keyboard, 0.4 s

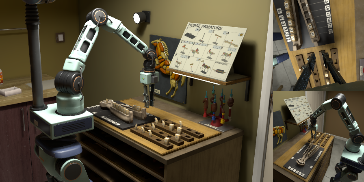R 76 625 1950, 1 100 0, 74 -1 68, 28. Base. Camera 767, 0 27 96, 100 -1 0

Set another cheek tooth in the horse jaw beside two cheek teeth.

> d67 f1 s68 e2
